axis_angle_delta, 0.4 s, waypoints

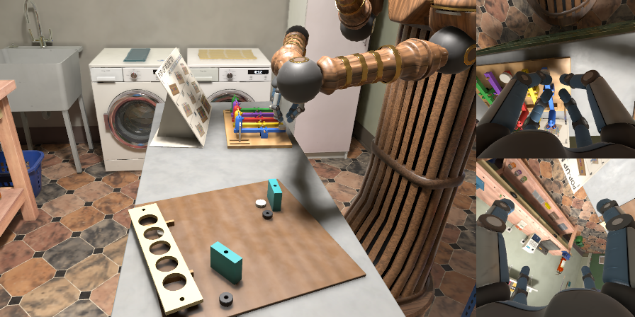R 773 -206 614, 57 3 -82, -1 100 3, 195, tips 0 -110 179, 109 0 179, 0 109 179, -109 0 179. L 392 -133 116, 4 -5 -100, -48 87 -6, 28, tips 0 25 179, 23 0 178, 0 -23 178, -23 0 178. Base. Camera 898 1077 611, -23 -85 -46, -97 25 3

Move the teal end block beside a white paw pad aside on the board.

right position: 0.0 0.1 0.0; middle: 0.0 0.0 0.0; ring: 0.0 0.0 0.0
left position: 5.2 11.9 0.3; rotation: 0.06 -0.01 -1.00 24.4; gripper: 5.3; thumb: 0.0 1.1 0.1; index: 1.3 0.0 0.1; middle: 0.0 -1.3 0.1; ring: -1.4 0.0 0.1
base: 0.0 0.0 0.0
